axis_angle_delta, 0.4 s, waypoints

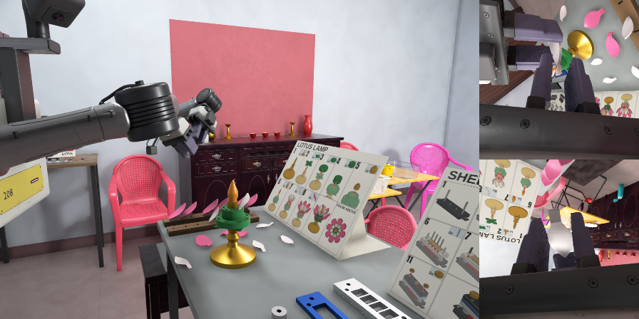R 483 199 1038, 55 27 -79, -71 65 -27, 27. L 511 243 1071, -31 -63 -71, 63 42 -65, 17. Base. Camera 461 -780 1178, 18 97 -17, 98 -19 0

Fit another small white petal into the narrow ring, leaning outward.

right position: 0.1 -0.1 0.0; rotation: -0.66 -0.02 0.75 0.8; gripper: 0.0
left position: 0.0 -0.1 0.0; rotation: -0.92 -0.37 -0.17 0.3
base: 1.0 -5.1 -7.8
